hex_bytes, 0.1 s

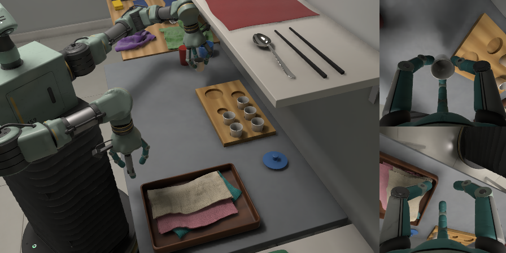R -222 785 749, 0 100 0, -17 0 99, 50, tips 0 -33 147, 29 16 146, -29 17 146. L -8 782 1333, 15 99 2, 97 -14 -22, 39, tips 0 27 146, 24 -14 147, -24 -14 146. Base. Camera 899, -4 65 76, 100 6 0

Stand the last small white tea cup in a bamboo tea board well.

800800800800800800A4B80080080080080080080080080073A87C8287FA7FB80DD4B800800800800800800800800800800800800
